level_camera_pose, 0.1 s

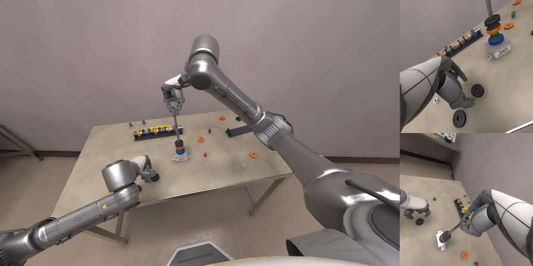R -98 327 441, -6 100 -8, -83 0 55, 3, tips 16 38 134, 18 65 135, 7 49 68, -11 47 60. L -229 593 318, 8 100 2, 19 0 -98, 32, tips 13 -17 134, 16 -84 135, 7 -47 80, -11 -44 71. Base. Camera 1402, 0 72 70, 100 0 0
R476582360494600492417500555003t500500500i500500500m500500500r500500500 L443648329508600502519500402032t500500500i500500500m500500500r500500500 B500500500

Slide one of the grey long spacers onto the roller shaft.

R476588360490598485417500555000t501515495i502484494m500499500r500499500 Li500501500r500500499
